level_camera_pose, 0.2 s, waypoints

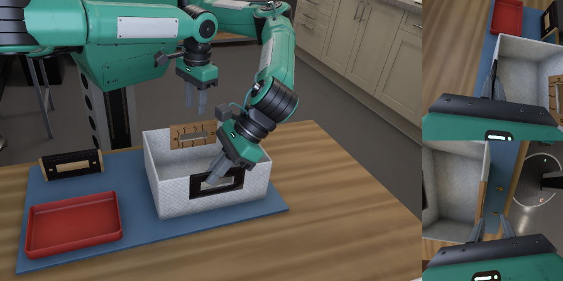R -19 434 758, 0 100 -1, -64 1 77, 36. L 24 479 538, -54 82 -18, -32 0 95, 5. Camera 590, 3 58 81, 100 -5 0
R495609440500600499436501577036 L506620384446582482468500595005

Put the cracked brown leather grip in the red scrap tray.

R495608432501600500462500592036 L506620385446582482468500595000
